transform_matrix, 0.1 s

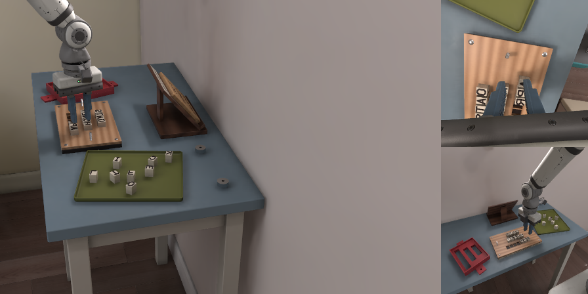R 445 111 931, 0 0 -100, -97 -26 0, 26. Base. Camera 368 -1226 1596, 28 82 -49, 95 -30 5
matrix: 0.261 -0.965 -0.002 0.445 -0.965 -0.261 0.001 0.111 -0.002 0.002 -1.000 0.931; gripper: 0.026
base: 0.000 0.000 0.000

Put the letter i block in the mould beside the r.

matrix: 0.519 -0.855 -0.003 0.468 -0.855 -0.519 0.000 0.059 -0.002 0.002 -1.000 0.932
